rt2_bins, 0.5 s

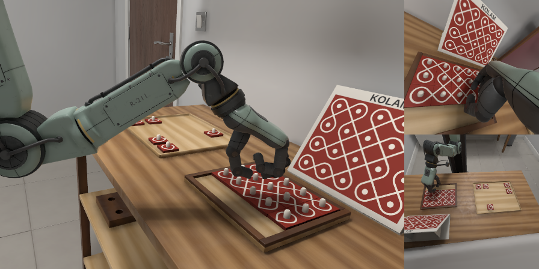R 501 -287 62, 1 -3 -100, 74 -68 3, 6, tips 22 38 129, 24 74 131, 8 52 89, -13 48 80. Base. Camera 13 -619 340, 66 68 -31, 73 -68 7

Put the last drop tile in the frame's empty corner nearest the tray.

0 139 219 129 132 130 191 241 128 128 128 128 128 128 128 128 128 128 128 128 128 128 128
